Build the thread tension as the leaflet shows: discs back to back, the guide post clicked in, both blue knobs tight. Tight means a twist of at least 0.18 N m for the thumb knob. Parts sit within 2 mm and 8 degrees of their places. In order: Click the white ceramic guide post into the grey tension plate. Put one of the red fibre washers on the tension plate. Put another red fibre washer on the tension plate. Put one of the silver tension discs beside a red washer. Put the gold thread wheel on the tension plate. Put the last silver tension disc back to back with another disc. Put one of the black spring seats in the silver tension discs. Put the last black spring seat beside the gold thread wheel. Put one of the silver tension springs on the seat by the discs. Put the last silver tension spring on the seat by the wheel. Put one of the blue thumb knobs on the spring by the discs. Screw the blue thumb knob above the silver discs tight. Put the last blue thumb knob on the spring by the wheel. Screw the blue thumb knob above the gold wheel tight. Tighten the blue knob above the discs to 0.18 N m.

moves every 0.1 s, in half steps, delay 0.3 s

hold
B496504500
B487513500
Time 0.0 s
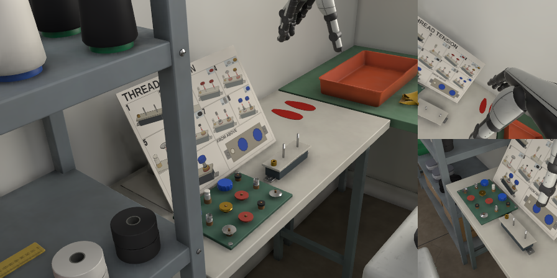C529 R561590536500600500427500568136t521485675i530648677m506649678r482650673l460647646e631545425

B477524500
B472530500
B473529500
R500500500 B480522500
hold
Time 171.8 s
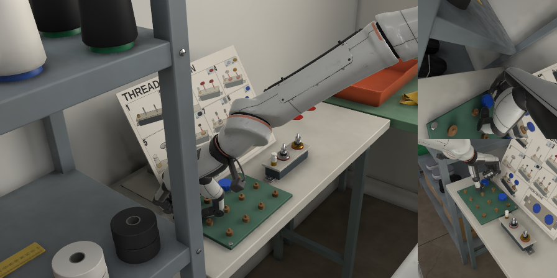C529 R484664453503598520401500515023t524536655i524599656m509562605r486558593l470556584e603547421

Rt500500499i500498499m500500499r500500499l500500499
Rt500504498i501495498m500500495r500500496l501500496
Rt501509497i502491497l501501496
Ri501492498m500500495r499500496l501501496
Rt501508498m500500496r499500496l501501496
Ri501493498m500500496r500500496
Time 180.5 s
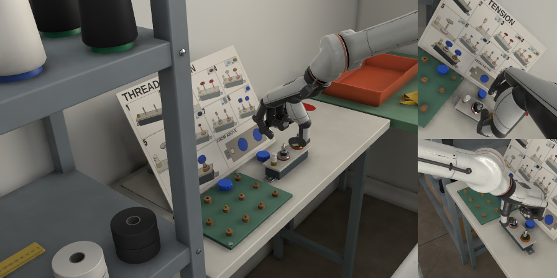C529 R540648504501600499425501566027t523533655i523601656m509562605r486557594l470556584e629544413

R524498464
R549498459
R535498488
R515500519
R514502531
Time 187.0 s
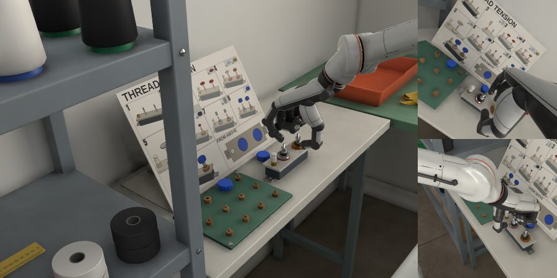C529 R547648501500600500420500560027t523533655i523601656m509562605r486557594l470556584e632544408

R492496469502494502500
R486498471502494502500
R477500476500494500500
R481500483500494500500
R518498473
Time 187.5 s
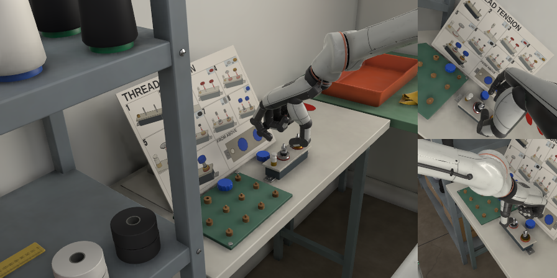C529 R539648503500600500417500555027t523533655i523601656m509562605r486557594l470556584e628544413

R555500464500496502500
R543498487500494502500
R515500517498494500500
R508502531496494498500
R514500531498494498500
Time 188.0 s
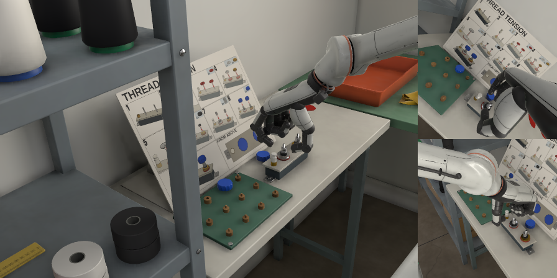C529 R541648496500600501414500551027t523533655i523601656m509562605r486557594l470556584e632544408

R523498524500494500500
R519498519500494500500
R482500525500496500500
R446500531500496500500
R457500509500494500500
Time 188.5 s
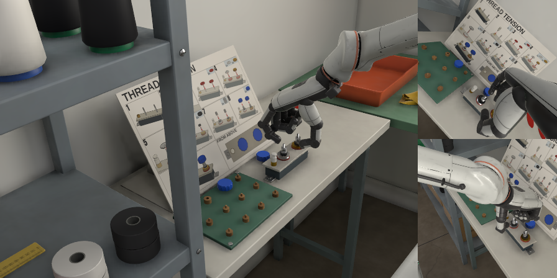C529 R546648502500600500411500546027t523533655i523601656m509562605r486557594l470556584e629544411

R487500483500494500500
R496498468502496502500
R490498467502496502500
R482498475500494500500
R483500481500494500500
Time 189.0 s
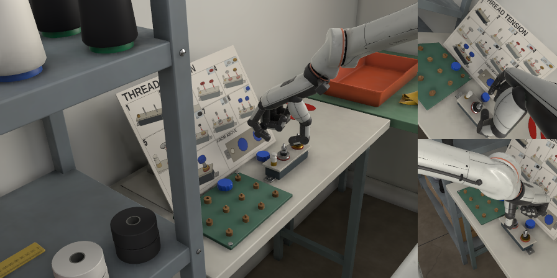C529 R539648505501600499409501541027t523533655i523601656m509562605r486557594l470556584e625544417

R522498475500494500500
R560498472500494500500
R547498493498494502500
R515500519498494500500
R502502532498494498500
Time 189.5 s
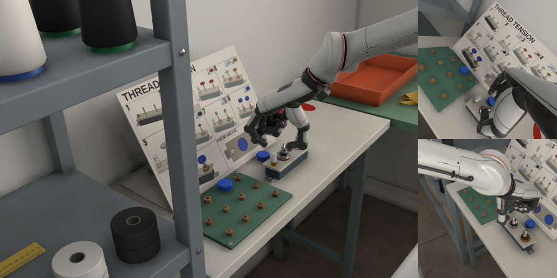C529 R536648498501600500407500537027t523533655i523601656m509562605r486557594l470556584e628544413

R508500533
R518500525500496500500
R517500521500494500500
R478498523500494500500
R440498522500494500500
